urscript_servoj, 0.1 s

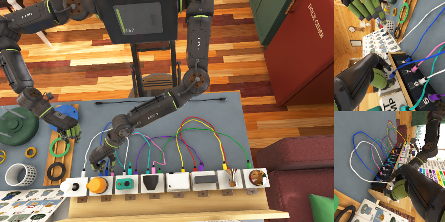R joints 38 81 -54 109 112 -29 -104, 484 -321 168, 72 -2 -69, -2 100 -4, 12, tips 15 28 124, 15 66 125, 7 43 74, -10 40 66, -22 39 60. L joints 72 -3 -86 63 46 -37 -24, 605 -176 157, 67 2 -74, -3 100 1, 12, tips 15 -27 124, 16 -66 125, 6 -43 74, -10 -40 66, -21 -40 59. Torso joints 454. Base. Camera 706 96 988, -37 -2 -93, 5 100 -4
servoj([0.6638, 1.4131, -0.9464, 1.9022, 1.9506, -0.4978, -1.8130]) # right
rq_move(223) # right
set_thumb([0.015, 0.028, 0.124]) # right
set_index([0.015, 0.066, 0.125]) # right
set_middle([0.007, 0.043, 0.074]) # right
set_ring([-0.010, 0.040, 0.066]) # right
set_little([-0.022, 0.039, 0.060]) # right
servoj([1.2652, -0.0460, -1.5012, 1.1015, 0.7991, -0.6474, -0.4107]) # left
rq_move(222) # left
set_thumb([0.015, -0.027, 0.124]) # left
set_index([0.016, -0.066, 0.125]) # left
set_middle([0.006, -0.043, 0.074]) # left
set_ring([-0.010, -0.040, 0.066]) # left
set_little([-0.021, -0.040, 0.059]) # left
set_torso([0.454])
set_base([0.000, 0.000, 0.0000])

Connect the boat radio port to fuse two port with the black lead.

set_thumb([0.015, 0.027, 0.124]) # right
set_index([0.015, 0.067, 0.125]) # right
set_middle([0.006, 0.043, 0.075]) # right
set_little([-0.021, 0.039, 0.060]) # right
servoj([1.2561, -0.0059, -1.4831, 1.2581, 0.6717, -0.7592, -0.2643]) # left
rq_move(221) # left
set_base([0.000, 0.000, 0.0005])
